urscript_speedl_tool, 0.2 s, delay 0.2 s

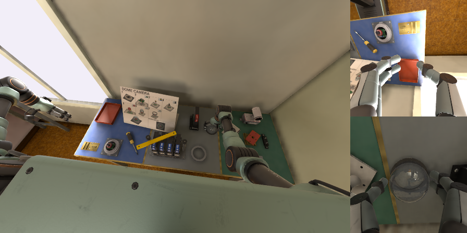R 288 810 389, 0 100 0, -99 0 13, 89, tips 0 -54 146, 12 53 147, -12 53 147. L -635 574 342, 15 99 -1, -96 15 25, 34, tips 0 26 145, 12 -25 146, -12 -25 147. Base. Camera 839, 0 86 52, 100 0 0

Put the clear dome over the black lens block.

speedl(in_tool([0.000, 0.000, 0.000, 0.00, 0.00, 0.00]), a=5) # right
rq_move(98) # right
set_thumb([0.000, 0.000, 0.000]) # right
set_index([0.000, -0.009, 0.000]) # right
set_middle([0.000, -0.009, 0.000]) # right
speedl(in_tool([0.000, 0.000, 0.000, 0.00, 0.00, 0.00]), a=5) # left
rq_move(187) # left
set_thumb([0.000, 0.000, 0.000]) # left
set_index([0.000, 0.000, 0.000]) # left
set_middle([0.000, 0.000, 0.000]) # left
set_base([0.000, 0.000, 0.00])
